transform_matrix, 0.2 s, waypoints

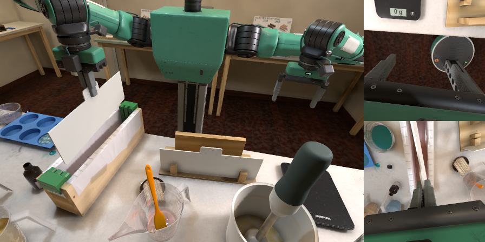R 568 -188 315, 0 0 -100, -2 100 0, 3. L 348 417 252, 0 0 -100, -10 -99 0, 110. Base. Camera 971 159 582, -77 -16 -61, -22 98 2
right matrix: -1.000 -0.023 -0.003 0.568 -0.023 1.000 0.000 -0.188 0.003 0.000 -1.000 0.315; gripper: 0.003
left matrix: 0.995 -0.105 0.000 0.348 -0.105 -0.995 -0.004 0.417 0.001 0.004 -1.000 0.252; gripper: 0.110
base: 0.000 0.000 0.000

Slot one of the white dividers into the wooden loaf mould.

right matrix: -0.996 0.085 -0.004 0.573 0.085 0.996 0.000 -0.212 0.004 0.000 -1.000 0.306; gripper: 0.000
left matrix: 0.995 -0.104 0.000 0.348 -0.104 -0.995 -0.004 0.417 0.001 0.004 -1.000 0.252
